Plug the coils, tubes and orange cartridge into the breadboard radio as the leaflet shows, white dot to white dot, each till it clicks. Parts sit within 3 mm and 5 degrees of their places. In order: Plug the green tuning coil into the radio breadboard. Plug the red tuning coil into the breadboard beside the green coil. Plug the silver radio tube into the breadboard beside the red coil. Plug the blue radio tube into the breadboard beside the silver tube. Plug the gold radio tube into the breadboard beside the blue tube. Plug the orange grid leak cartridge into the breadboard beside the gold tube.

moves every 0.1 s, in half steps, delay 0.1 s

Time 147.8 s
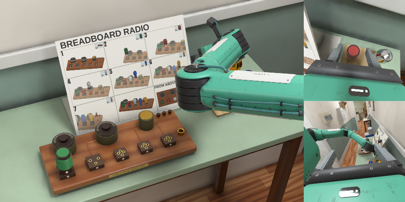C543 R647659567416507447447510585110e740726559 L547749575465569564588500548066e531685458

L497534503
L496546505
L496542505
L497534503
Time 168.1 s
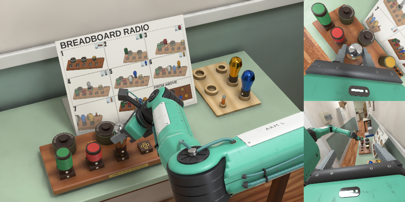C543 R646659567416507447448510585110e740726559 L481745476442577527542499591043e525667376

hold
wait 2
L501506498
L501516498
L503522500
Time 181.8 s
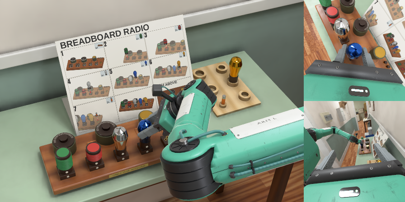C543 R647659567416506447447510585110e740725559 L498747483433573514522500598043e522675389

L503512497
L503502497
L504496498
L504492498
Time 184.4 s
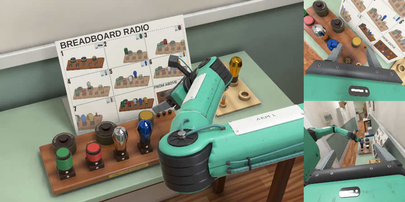C543 R646659567416507447447510585110e740726559 L513732498444575535554501584068e520671391

L551504557501538498500e495504532
L550504556501538498500e495502535
L551502554500538500500e495502535
L554502554500538500500e495504537
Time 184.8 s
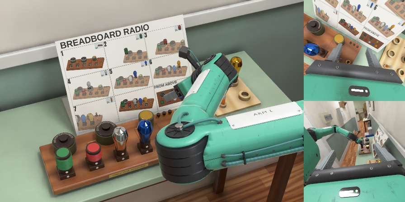C543 R647659567416507447448510585110e740726559 L523733510456575549574500567068e519672397

L553502556500536500500e494502539
L551504554500536500500
L552504553498538499500
L552502553498538499500
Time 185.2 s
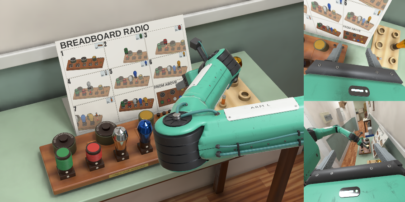C543 R647659567416507447448510585110e740726559 L534734522470575558589501545068e518673405

L552502553501538498500
L554502554501538498500e498496550
L554502551500538500500e498490553
L554502551499538502500
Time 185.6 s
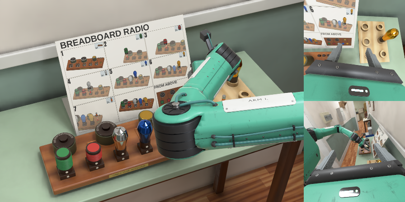C543 R647659567416507447448510585110e740726559 L545735533488576564598500519068e518673414

L552504550500538500500
L552502550500538500500
L552502550498538499500
L552502550498536499500e508484569
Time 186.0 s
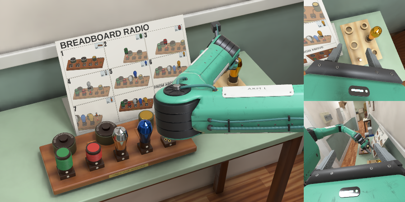C543 R647659567416507447448510585110e740726559 L555736545506576565600500491068e518672425

L552502550500536500500e511486568
L553502549500538500500e514492565
L553502546500538500500e518502566
L548502542500534500500e519504562
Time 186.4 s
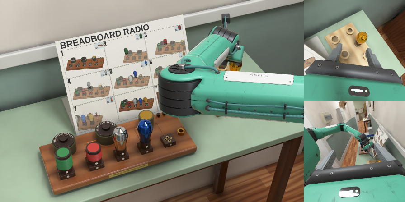C543 R647659567416507447448510585110e740726559 L566737555523576560594500465068e520669439

L542502537499530502500e520512555
L531500528500522500500e517514542
L522500518500516500500
L511500506
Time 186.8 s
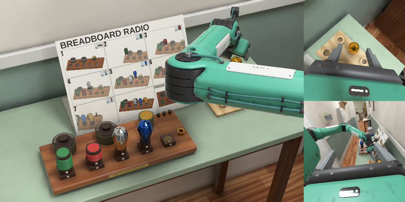C543 R647659567416507447448510585110e740726559 L575738564535577554584500445068e524670450

hold
hold
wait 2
L500498497
L498498496
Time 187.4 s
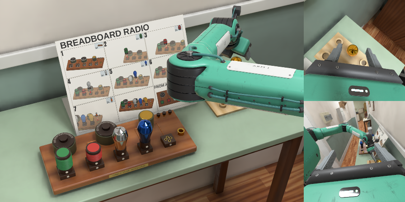C543 R647659567416507447448510585110e740726559 L576738565537577552582500443068e525671452

hold
hold
hold
L501512498
L503528503
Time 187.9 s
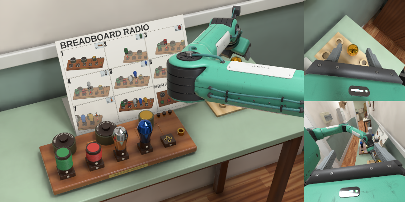C543 R647659567416507447448510585110e740726559 L576738565537577552582500443068e525671451

L505542507
L505544507
L505542504
L503532503
